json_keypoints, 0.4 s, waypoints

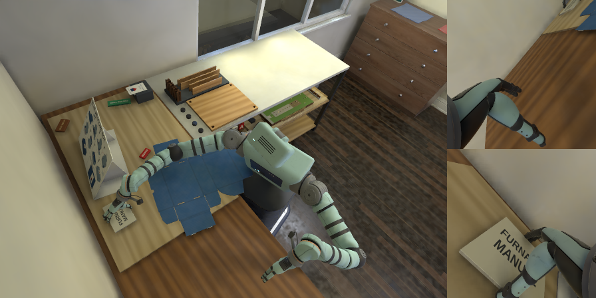R 741 -427 820, 0 0 -100, 97 -26 0, 81, tips 13 -18 99, 18 96 101, 3 96 101. L 526 273 930, 8 -3 -100, -94 34 -9, 81, tips 13 10 103, 18 -89 104, 3 -89 105. Base. Camera 914 203 2050, -52 -32 -79, -62 78 9
{"right": {"points": [741.5, -427.4, 939.8, 692.5, -414.6, 819.9, 789.8, -440.3, 819.6], "thumb": [13.0, -18.2, 98.6], "index": [18.3, 95.9, 100.8], "middle": [3.0, 96.2, 100.6]}, "left": {"points": [516.5, 277.0, 1049.5, 479.3, 290.2, 925.5, 573.5, 256.1, 934.4], "thumb": [12.7, 10.3, 103.3], "index": [17.8, -89.0, 104.3], "middle": [3.5, -89.5, 105.3]}, "base": [0.0, 0.0, 0.000]}

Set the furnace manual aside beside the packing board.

{"right": {"points": [696.3, -457.7, 975.8, 646.6, -444.5, 856.3, 743.8, -470.2, 855.3], "thumb": [13.7, -7.2, 102.3], "index": [17.2, 82.3, 104.6], "middle": [3.0, 94.4, 101.2]}, "left": {"points": [515.9, 277.2, 1050.0, 478.8, 290.3, 926.0, 573.0, 256.2, 935.0]}}
